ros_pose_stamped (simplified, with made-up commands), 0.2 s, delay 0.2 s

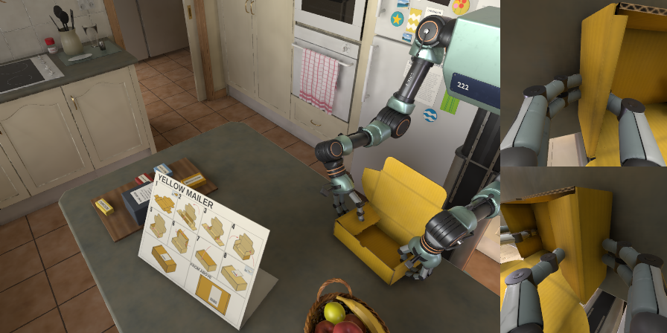R 508 -100 54, 1 61 -79, -2 -79 -61, 51, tips 0 -35 146, 12 34 147, -12 34 147. L 509 125 23, -3 -22 -98, -2 -98 22, 4, tips 0 12 144, 12 -9 143, -12 -9 144. Base. Camera 1219 407 942, -41 -66 -63, -83 56 -4
right_pose: {position: {x: 0.5077, y: -0.1000, z: 0.0544}, orientation: {x: -0.946, y: 0.010, z: -0.003, w: 0.323}}
right_gripper: {position: 0.0512}
right_thumb: {thumb_x: 0.0000, thumb_y: -0.0346, thumb_z: 0.1457}
right_index: {index_x: 0.0115, index_y: 0.0337, index_z: 0.1469}
right_middle: {middle_x: -0.0115, middle_y: 0.0337, middle_z: 0.1467}
left_pose: {position: {x: 0.5090, y: 0.1246, z: 0.0230}, orientation: {x: 0.994, y: -0.010, z: -0.015, w: 0.110}}
left_gripper: {position: 0.0038}
left_thumb: {thumb_x: 0.0000, thumb_y: 0.0120, thumb_z: 0.1442}
left_index: {index_x: 0.0115, index_y: -0.0088, index_z: 0.1435}
left_middle: {middle_x: -0.0115, middle_y: -0.0090, middle_z: 0.1436}
base: {forward: 0.0000, left: 0.0000, turn_left: 0.000}

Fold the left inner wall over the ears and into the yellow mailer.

right_pose: {position: {x: 0.5084, y: -0.1015, z: 0.0381}, orientation: {x: -0.952, y: 0.010, z: -0.003, w: 0.307}}
right_gripper: {position: 0.0448}
right_thumb: {thumb_x: 0.0000, thumb_y: -0.0327, thumb_z: 0.1456}
right_index: {index_x: 0.0115, index_y: 0.0277, index_z: 0.1469}
right_middle: {middle_x: -0.0115, middle_y: 0.0287, middle_z: 0.1467}
left_pose: {position: {x: 0.5076, y: 0.1242, z: 0.0169}, orientation: {x: 0.994, y: -0.009, z: -0.019, w: 0.111}}
left_gripper: {position: 0.0000}
left_thumb: {thumb_x: 0.0000, thumb_y: -0.0060, thumb_z: 0.1359}
left_index: {index_x: 0.0115, index_y: 0.0031, index_z: 0.1390}
left_middle: {middle_x: -0.0115, middle_y: 0.0053, middle_z: 0.1371}
base: {forward: 0.0002, left: 0.0000, turn_left: 0.000}
